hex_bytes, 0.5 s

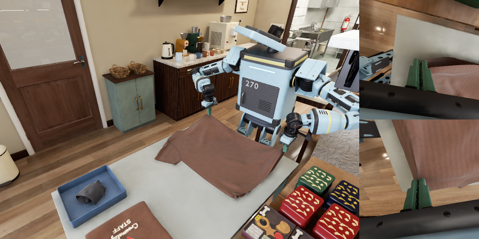R 229 737 1324, 12 99 10, -75 15 -65, 2. L 612 733 887, 11 99 10, -75 14 -65, 3. Base. Camera 1649, 0 51 86, 100 0 0

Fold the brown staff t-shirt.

7E883594F800800800FD27F7846951800800800F44800800800
